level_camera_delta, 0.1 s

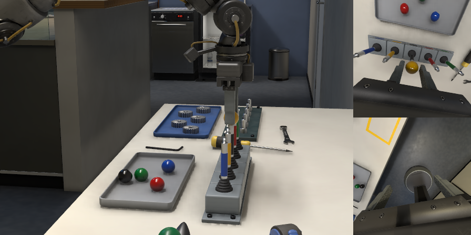R -401 184 952, 0 100 0, -82 0 -57, 110. L 113 296 1215, 1 100 0, 21 0 98, 40. Camera 456, 0 24 97, 100 1 0

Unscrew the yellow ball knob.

R500500500 L500499500500561500500
